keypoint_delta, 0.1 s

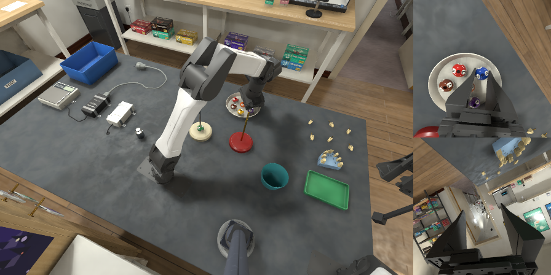R 523 508 223, 28 45 85, -87 -25 42, 75. L 171 607 638, 1 96 29, 97 -8 25, 27. Camera 634, 0 83 56, 100 0 0

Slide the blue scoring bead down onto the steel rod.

R500500500 L496471497496501498504500500
